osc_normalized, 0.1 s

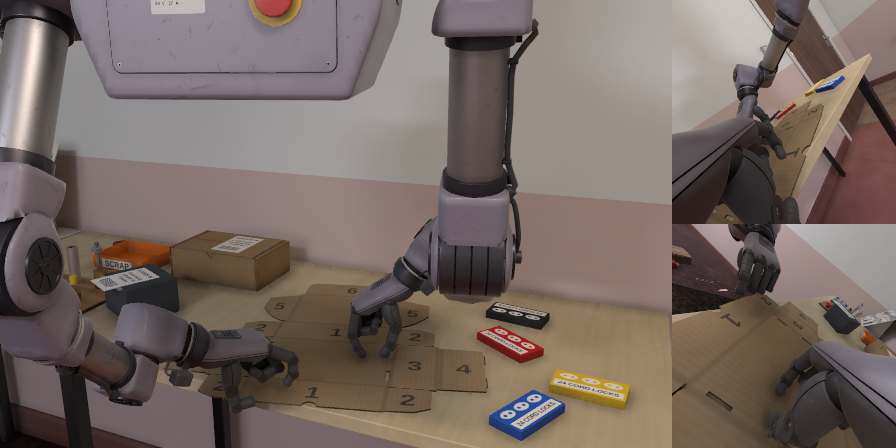R 377 -73 16, 0 0 -100, -3 100 0, 10, tips 16 29 122, 22 65 124, 5 44 70, -11 40 62, -27 37 56. L 208 62 13, 25 -32 -91, -56 72 -41, 29, tips 15 -16 109, 24 -78 111, 5 -44 74, -11 -40 66, -27 -37 59. Base. Camera -650 -213 533, 94 19 -27, 19 -98 -1

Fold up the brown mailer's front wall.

[0.000, 0.001, -0.012, 0.000, 0.000, 0.000, 0.29, -0.001, -0.020, 0.001, 0.003, 0.019, 0.001, 0.000, 0.000, -0.012, 0.000, 0.003, -0.006, 0.000, 0.000, 0.000, 0.000, 0.000, 0.000, 0.000, 0.000, 0.000, 0.40, 0.000, 0.000, 0.000, 0.000, 0.000, 0.000, 0.000, 0.000, 0.000, 0.000, 0.000, 0.000, 0.000, 0.000, 0.000, 0.000, 0.000, 0.000]
